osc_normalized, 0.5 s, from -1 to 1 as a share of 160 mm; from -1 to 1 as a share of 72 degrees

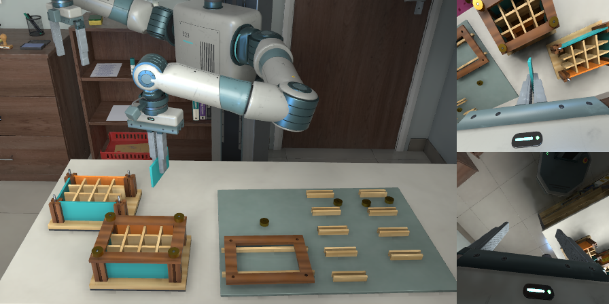R 453 -271 310, 0 0 -100, 0 100 0, 128. L 589 281 177, -1 0 -100, 39 -92 0, 5. Base. Camera 1204 1005 801, -66 -53 -52, -63 77 1

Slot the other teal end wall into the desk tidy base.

[0.000, -0.003, -0.001, 0.000, 0.000, 0.000, -1.00, 0.214, -0.518, -0.003, 0.000, -0.004, 0.163, 1.00, 0.000, 0.000, 0.000]
